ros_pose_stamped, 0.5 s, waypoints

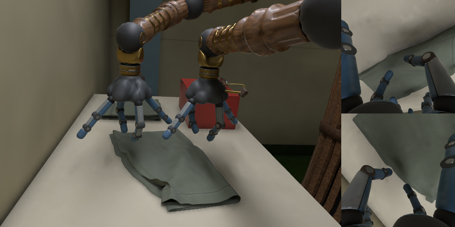R 745 -122 98, 0 0 -100, -31 95 0, 51, tips 0 -35 179, 145 0 159, 0 35 179, -146 0 158. L 509 -99 97, -1 0 -100, -32 95 0, 49, tips 0 34 179, 144 0 159, 0 -35 179, -143 0 160. Base. Camera 838 635 418, -27 -91 -32, -96 26 7
right_pose: {position: {x: 0.7454, y: -0.1225, z: 0.0977}, orientation: {x: 0.158, y: -0.987, z: 0.000, w: 0.001}}
right_gripper: {position: 0.0507}
right_thumb: {thumb_x: 0.0000, thumb_y: -0.0351, thumb_z: 0.1793}
right_index: {index_x: 0.1447, index_y: 0.0002, index_z: 0.1589}
right_middle: {middle_x: 0.0004, middle_y: 0.0352, middle_z: 0.1788}
right_ring: {ring_x: -0.1457, ring_y: 0.0001, ring_z: 0.1576}
left_pose: {position: {x: 0.5091, y: -0.0989, z: 0.0968}, orientation: {x: 0.161, y: -0.987, z: -0.001, w: 0.004}}
left_gripper: {position: 0.0495}
left_thumb: {thumb_x: 0.0000, thumb_y: 0.0345, thumb_z: 0.1787}
left_index: {index_x: 0.1440, index_y: 0.0000, index_z: 0.1594}
left_middle: {middle_x: -0.0004, middle_y: -0.0346, middle_z: 0.1790}
left_ring: {ring_x: -0.1431, ring_y: 0.0000, ring_z: 0.1602}
base: {forward: 0.0000, left: 0.0000, turn_left: 0.000}

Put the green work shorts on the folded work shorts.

right_pose: {position: {x: 0.7397, y: -0.1162, z: 0.0653}, orientation: {x: 0.157, y: -0.988, z: 0.000, w: 0.000}}
right_gripper: {position: 0.0515}
right_thumb: {thumb_x: 0.0000, thumb_y: -0.0352, thumb_z: 0.1785}
right_index: {index_x: 0.1464, index_y: 0.0002, index_z: 0.1576}
right_middle: {middle_x: 0.0004, middle_y: 0.0355, middle_z: 0.1789}
right_ring: {ring_x: -0.1460, ring_y: 0.0001, ring_z: 0.1573}
left_pose: {position: {x: 0.5153, y: -0.1110, z: 0.0648}, orientation: {x: 0.161, y: -0.987, z: 0.001, w: 0.001}}
left_gripper: {position: 0.0494}
left_thumb: {thumb_x: 0.0000, thumb_y: 0.0344, thumb_z: 0.1787}
left_index: {index_x: 0.1466, index_y: 0.0000, index_z: 0.1569}
left_middle: {middle_x: -0.0005, middle_y: -0.0353, middle_z: 0.1791}
left_ring: {ring_x: -0.1473, ring_y: 0.0000, ring_z: 0.1560}
